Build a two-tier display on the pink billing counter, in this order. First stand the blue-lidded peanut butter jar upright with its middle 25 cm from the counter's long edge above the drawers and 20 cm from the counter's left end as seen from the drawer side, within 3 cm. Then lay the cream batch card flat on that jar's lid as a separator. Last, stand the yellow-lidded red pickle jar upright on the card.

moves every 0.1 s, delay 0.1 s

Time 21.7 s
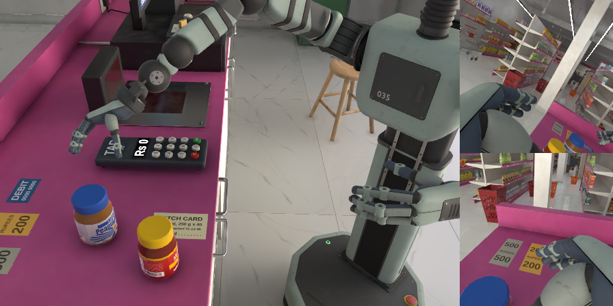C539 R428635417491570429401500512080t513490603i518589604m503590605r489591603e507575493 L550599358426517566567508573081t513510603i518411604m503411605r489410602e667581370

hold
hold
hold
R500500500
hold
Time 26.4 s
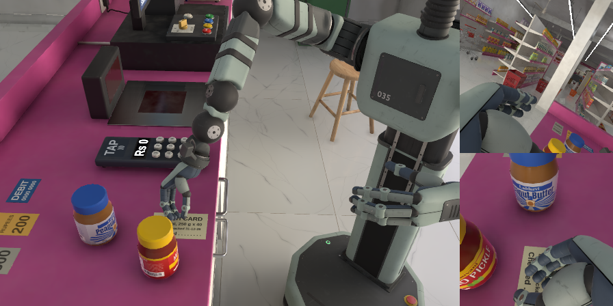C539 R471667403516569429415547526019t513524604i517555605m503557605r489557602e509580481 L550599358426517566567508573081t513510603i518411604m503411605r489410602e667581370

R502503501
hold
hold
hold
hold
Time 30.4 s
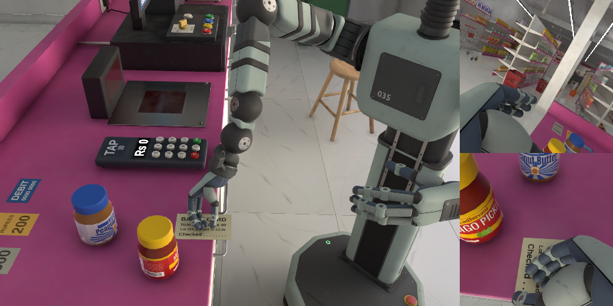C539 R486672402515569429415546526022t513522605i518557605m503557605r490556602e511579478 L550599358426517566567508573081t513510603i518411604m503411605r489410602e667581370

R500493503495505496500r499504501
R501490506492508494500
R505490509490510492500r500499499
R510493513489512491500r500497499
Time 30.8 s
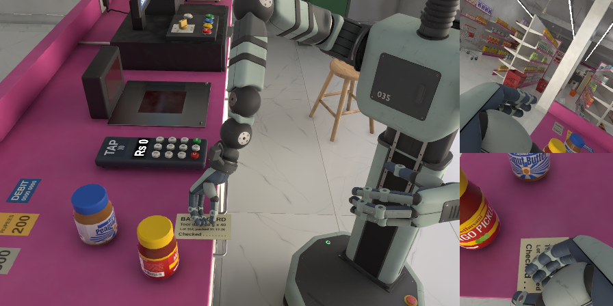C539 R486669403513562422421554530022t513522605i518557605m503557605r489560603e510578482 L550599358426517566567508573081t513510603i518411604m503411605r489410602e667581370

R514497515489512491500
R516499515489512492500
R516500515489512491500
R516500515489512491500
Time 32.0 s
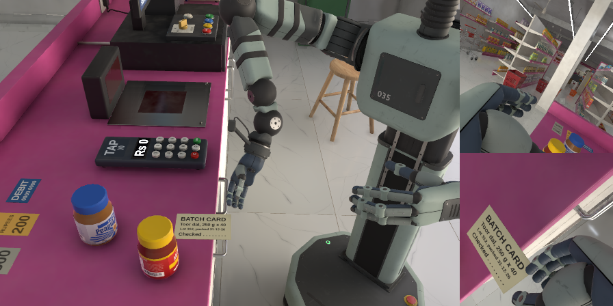C539 R501670419480519404470592525022t513522605i518557605m503557605r489557603e500586502 L550599358426517566567508573081t513510603i518411604m503411605r489410602e667581370

R500512505489512492500
R501512505489512491500
R501512505489512491500
R501512504490512492500
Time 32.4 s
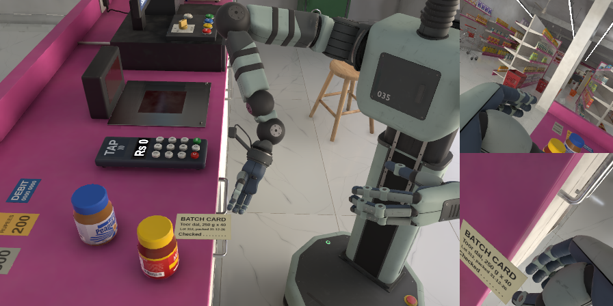C539 R501675421463508407487598513022t513522605i518557605m503557605r489557603e498595504 L550599358426517566567508573081t513510603i518411604m503411605r489410602e667581370

R500511503490511492500
R498508499492509493500
R495506494494506496500
R492502488
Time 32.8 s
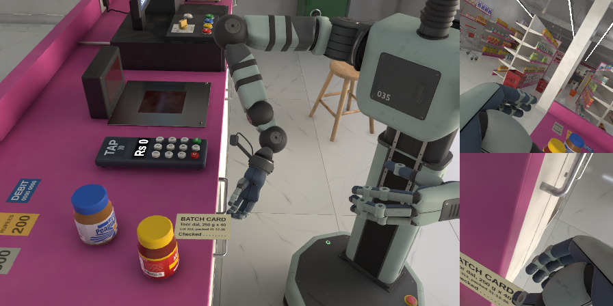C539 R500679421450501414500600501022t513522605i518557605m503557605r489557603e497603504 L550599359426517566567508573081t513510603i518411604m503411605r489410602e667581370

R490500485
R492499487500500500500
R495500492
R498500497
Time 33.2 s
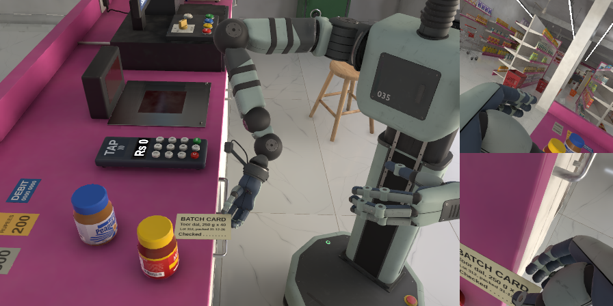C539 R496679415449500414500600500022t513522605i518557605m503557605r489557603e497604500 L550599358426517566567508573081t513510603i518411604m503411605r489410602e667581370

R500499500
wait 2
Rt500502500i500499500m500499500r500497500
Rt500506500i500496500m500496500r500494500
Rm500496500r500494500
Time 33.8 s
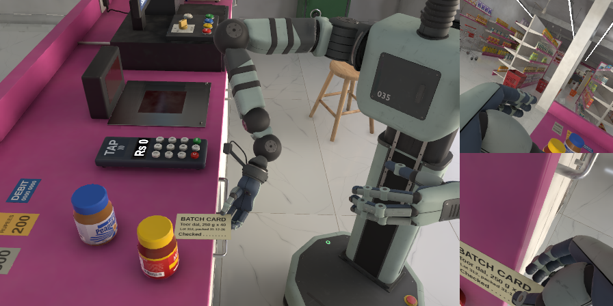C539 R496679414449500414500600500021t513522605i518557605m503557605r489556603e497604500 L550599358426517566567508573081t513510603i518411604m503411605r489410602e667581370

Rt500505500i500496500m500495500r500494500
Rt500505500i500496500m500495500r500494500
Rt500505500i500496500m500495500r500494500
Rt500505500i500496500m500495500r500494499
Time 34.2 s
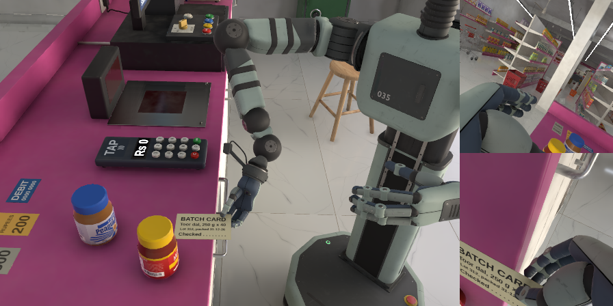C539 R496679414449500414500600500010t513529605i518552605m503551605r489549603e497604500 L550599358426517566567508573081t513510603i518411604m503411605r489410602e667581370

Rt500505500i500496500m500495500r500495499
Rt500505500i500496500m500495500
Rt500501499i500495500m500495500
Ri500495500r501500500
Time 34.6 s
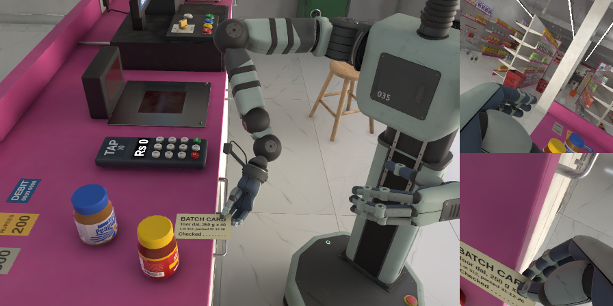C539 R496679414449500414500600500000t513533605i518547605m503545605r489543602e497604500 L550599358426517566567508573081t513510603i518411604m503411605r489410602e667581370

Rt500506498i500499499m500499499r501499500
Rt500513496i500497498m500499498
Rt501519494i500495497m500498498r500498499
Rt502518493i499494497m500496498r500497499
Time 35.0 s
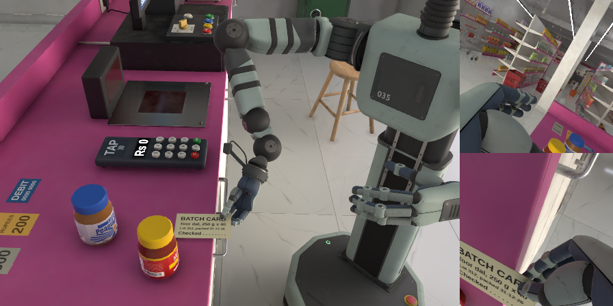C539 R496679414449500414500600500000t513534605i518544605m503544605r490543602e497604500 L550599358426517566567508573081t513510603i518411604m503411605r489410602e667581370

Rr500496498
R500500501
R500498501m501495498r501496498
R500495501
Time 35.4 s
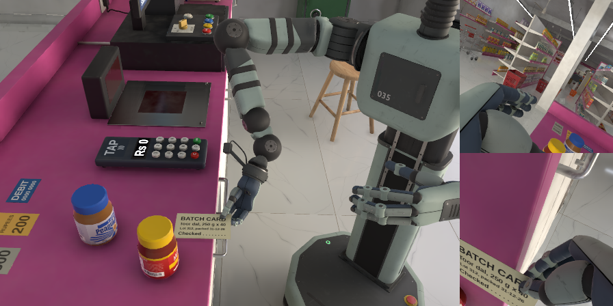C539 R496679414449500414500600500000t513536605i517544604m503544605r489543602e497604500 L550599358426517566567508573081t513510603i518411604m503411605r489410602e667581370

R500488501
R499481501
R494474501501500500500t501515494i500491497r500498499
R489469500502500500500
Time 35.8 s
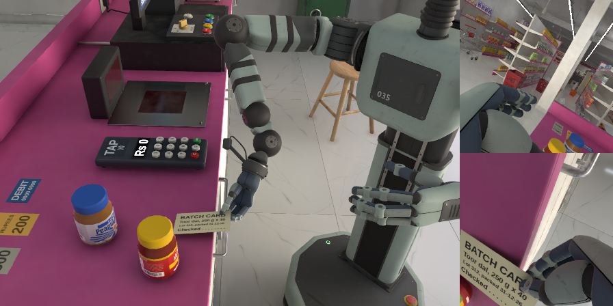C539 R495674414449500414500600500000t513537604i517546605m504543605r490541601e497601501 L550599358426517566567508573081t513510603i518411604m503411605r489410602e667581370

R483463499504500499500
R477460498505501499500
R473459498505501500500
R471461498506500500500
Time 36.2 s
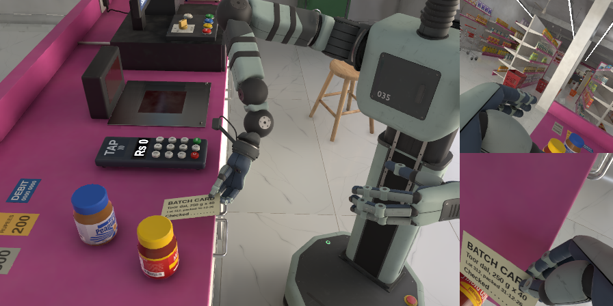C539 R488659413449505414501600505000t514537604i517546605m504543605r489541601e499590505 L550599359426517566567508573081t513510603i518411604m503411605r489410602e667581370

R467467498505500500500
R463474497503500500500
R457485497502500500500
R453493497
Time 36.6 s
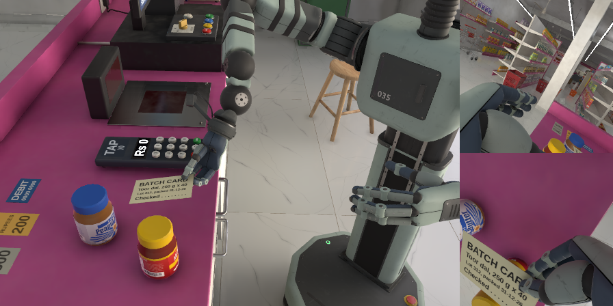C539 R473645411449511415501599513000t514537604i517546605m504543605r489541601e501582508 L550599358426517566567508573081t513510603i518411604m503411605r489410602e667581370

R451498497
R452500497500501500500
R458502498
R466504498500500500500
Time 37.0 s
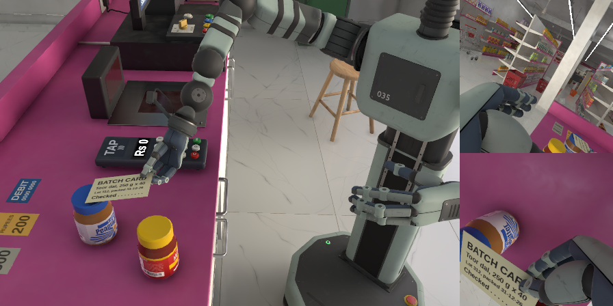C539 R452644409449512415501599514000t514537604i517546605m504543605r489541601e501585504 L550599358426517566567508573081t513510603i518411604m503411605r489410602e667581370

R476506499
R484507500t499514494
R492506501
R497504501
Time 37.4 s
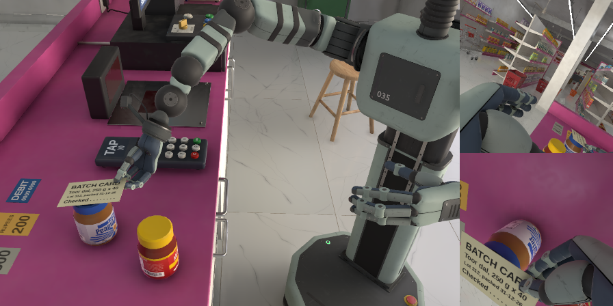C539 R440647407449512415501599514000t513537604i517545605m504543605r489541601e500589498 L550599358426517566567508573081t513510603i518411604m503411605r489410602e667581370

hold
R500500501
hold
hold
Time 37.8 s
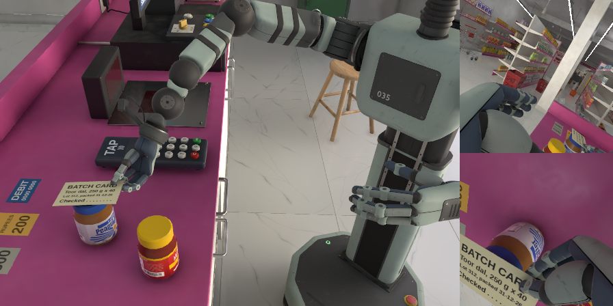C539 R439648407449512415501599514000t513536604i517545605m504543605r489541601e500590498 L550599359426517566567508573081t513510603i518411604m503411605r489410602e668581370

hold
hold
R501500501502500502500t500507497i500495498m500497498r500499500
R501501501504500503500t500501500i500499500m500499500r500499500
R502501500505500504500t500499500i500501500m500501500r500501500
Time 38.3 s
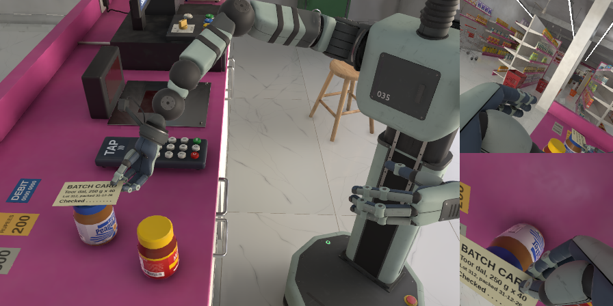C539 R439648407449513415499599516000t513535605i517545605m504543605r489541602e500590497 L550599359426517566567508573081t513510603i518411604m503411605r489410602e667581370

R502501499504500504500
R501500500503500502500i500501500m500502500r500502500
Rt500499500i500502500r500502500
Rt500495500i500505500m500505500r500506500
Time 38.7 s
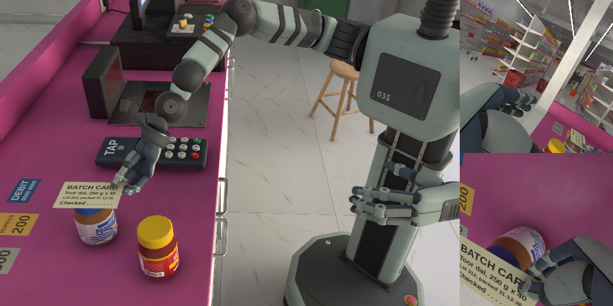C539 R439649407448515416495598521000t513534605i517547605m504545605r489543602e501589495 L550599358426517566567508573081t513510603i518411604m503411605r489410602e667581370

Rt499490500i500509500m500508500r500508500
Rt499489500i500511500m500511500r500513500
Rt500488500i500511500m500511500
R502500503t500488500i500511500m500511500r500511501
